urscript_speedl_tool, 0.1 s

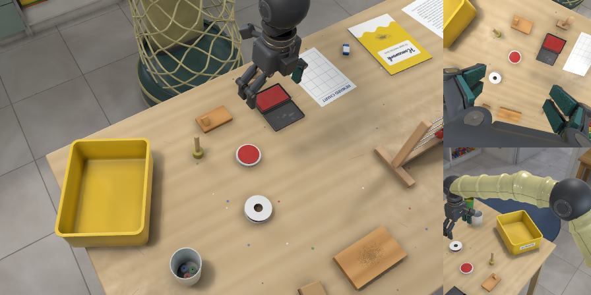R 107 697 573, 0 100 1, 82 0 57, 112. Camera 1743, 0 86 52, 100 0 0

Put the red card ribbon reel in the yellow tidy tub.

speedl(in_tool([-0.094, -0.091, 0.182, 0.04, -0.03, -0.20]), a=5)
rq_move(0)
